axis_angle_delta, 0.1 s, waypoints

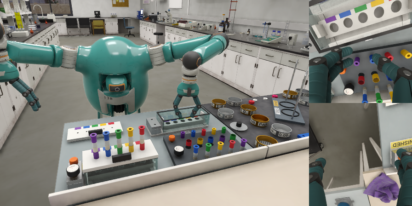R 553 -316 237, 1 0 -100, 0 100 0, 126, tips 0 -75 146, 12 74 147, -12 74 147. L 438 300 108, -1 -4 -100, 19 98 -4, 35, tips 0 30 146, 12 -23 147, -12 -21 147. Camera 1217 45 527, -90 14 -41, 15 99 1

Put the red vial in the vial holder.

right position: 0.0 0.1 0.0; rotation: -0.37 0.92 -0.13 0.4
left position: 2.3 -0.3 -0.3; rotation: -0.09 0.01 -1.00 5.5; gripper: 2.5; thumb: 0.0 -0.8 0.0; index: 0.0 0.2 0.0; middle: 0.0 0.1 -0.1
